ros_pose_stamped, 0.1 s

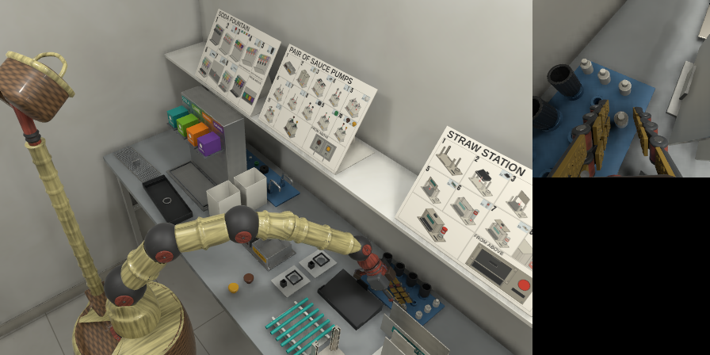R 773 -520 42, 31 -56 -77, -87 -49 0, 34. Base. Camera -133 -950 1398, 46 60 -65, 79 -62 -2
pose: {position: {x: 0.7728, y: -0.5204, z: 0.0425}, orientation: {x: 0.810, y: -0.478, z: 0.293, w: 0.171}}
gripper: {position: 0.0342}
base: {forward: 0.0000, left: 0.0000, turn_left: 0.000}

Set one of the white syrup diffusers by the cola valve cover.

pose: {position: {x: 0.7725, y: -0.5205, z: 0.0410}, orientation: {x: 0.810, y: -0.478, z: 0.293, w: 0.170}}
gripper: {position: 0.0162}
base: {forward: 0.0000, left: -0.0001, turn_left: 0.000}
